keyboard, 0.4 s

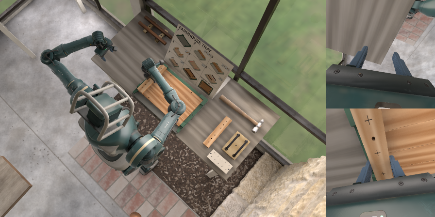R -173 1667 682, 0 100 0, 73 0 -68, 44. L -442 1573 806, 0 100 0, -56 0 -83, 64. Base. Camera 1744, -6 96 28, 100 6 0

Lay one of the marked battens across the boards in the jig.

R> f6 x10
